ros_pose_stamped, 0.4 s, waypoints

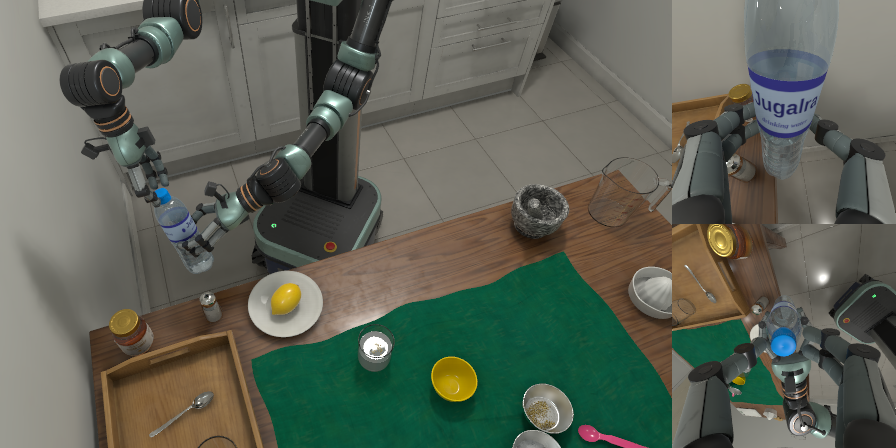R 668 -9 1049, 4 25 -97, -83 -53 -17, 40, tips 0 -28 145, 12 28 146, -12 28 146. L 670 28 921, 63 -65 -43, -77 -62 -18, 48, tips 0 33 144, 12 -32 146, -12 -32 146. Camera 1119 576 1800, -55 -25 -79, -42 91 1
right_pose: {position: {x: 0.6681, y: -0.0091, z: 1.0490}, orientation: {x: -0.875, y: 0.467, z: 0.042, w: 0.121}}
right_gripper: {position: 0.0395}
right_thumb: {thumb_x: 0.0000, thumb_y: -0.0283, thumb_z: 0.1447}
right_index: {index_x: 0.0115, index_y: 0.0283, index_z: 0.1460}
right_middle: {middle_x: -0.0115, middle_y: 0.0283, middle_z: 0.1460}
left_pose: {position: {x: 0.6702, y: 0.0279, z: 0.9209}, orientation: {x: 0.740, y: -0.409, z: 0.510, w: 0.157}}
left_gripper: {position: 0.0481}
left_thumb: {thumb_x: 0.0000, thumb_y: 0.0331, thumb_z: 0.1443}
left_index: {index_x: 0.0115, index_y: -0.0318, index_z: 0.1460}
left_middle: {middle_x: -0.0115, middle_y: -0.0324, middle_z: 0.1460}

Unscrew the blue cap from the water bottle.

right_pose: {position: {x: 0.6681, y: -0.0083, z: 1.0432}, orientation: {x: -0.875, y: 0.467, z: 0.042, w: 0.122}}
right_gripper: {position: 0.0428}
right_thumb: {thumb_x: 0.0000, thumb_y: -0.0306, thumb_z: 0.1452}
right_index: {index_x: 0.0115, index_y: 0.0293, index_z: 0.1462}
right_middle: {middle_x: -0.0115, middle_y: 0.0293, middle_z: 0.1462}
left_pose: {position: {x: 0.6700, y: 0.0277, z: 0.9216}, orientation: {x: 0.740, y: -0.409, z: 0.511, w: 0.157}}
left_gripper: {position: 0.0336}
left_thumb: {thumb_x: 0.0000, thumb_y: 0.0028, thumb_z: 0.1343}
left_index: {index_x: 0.0115, index_y: -0.0071, index_z: 0.1393}
left_middle: {middle_x: -0.0115, middle_y: -0.0066, middle_z: 0.1381}
